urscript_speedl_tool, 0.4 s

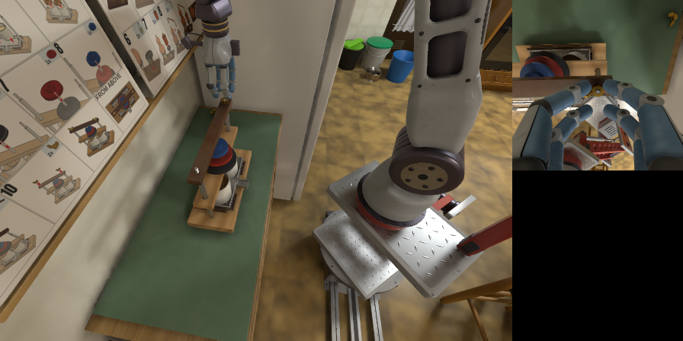R -92 375 578, 0 100 0, 16 0 99, 14, tips 19 -15 146, 18 15 147, -18 15 146, -18 -15 147. Base. Camera 688, 0 79 61, 100 0 0

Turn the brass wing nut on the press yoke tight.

speedl(in_tool([0.000, 0.000, 0.000, 0.01, -0.01, -2.19]), a=5)
rq_move(227)
set_thumb([0.000, 0.000, 0.000])
set_index([0.000, 0.000, 0.000])
set_middle([0.000, 0.000, 0.000])
set_ring([0.000, 0.000, 0.000])
set_base([0.000, 0.000, 0.000])
